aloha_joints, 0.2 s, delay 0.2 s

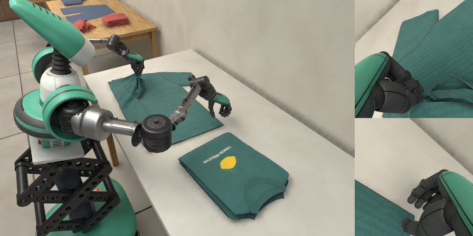R joints 101 50 -85 89 62 -64 46, 671 -225 53, 0 0 -100, 100 -1 0, 25, tips 15 27 125, 21 67 126, 4 67 126, -13 68 121, -27 70 109. L joints 106 84 -85 133 66 -71 53, 482 266 90, -1 0 -100, -100 0 1, 0, tips 14 -40 125, 21 -51 126, 4 -50 126, -13 -47 122, -28 -49 109. Torso joints 147. Base. Camera 61 -1044 793, 35 72 -60, 88 -47 -4
[1.856, 1.464, -1.487, 2.320, 1.148, -1.245, 0.925, 0.00, 0.014, -0.040, 0.125, 0.021, -0.051, 0.126, 0.004, -0.050, 0.126, -0.013, -0.047, 0.122, -0.028, -0.049, 0.109, 1.758, 0.865, -1.490, 1.556, 1.076, -1.117, 0.795, 0.26, 0.015, 0.027, 0.125, 0.021, 0.067, 0.126, 0.004, 0.067, 0.126, -0.013, 0.068, 0.121, -0.027, 0.070, 0.109, 0.147, 0.000, 0.000, 0.000]

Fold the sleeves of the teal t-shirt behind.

[2.066, 1.399, -1.538, 2.236, 1.368, -1.407, 0.853, 0.00, 0.019, -0.077, 0.105, 0.019, -0.029, 0.116, 0.005, -0.041, 0.120, -0.013, -0.047, 0.122, -0.027, -0.049, 0.109, 1.760, 0.865, -1.489, 1.558, 1.077, -1.119, 0.795, 0.27, 0.015, 0.027, 0.125, 0.021, 0.067, 0.126, 0.004, 0.067, 0.126, -0.013, 0.068, 0.121, -0.027, 0.070, 0.109, 0.147, 0.000, 0.000, 0.000]
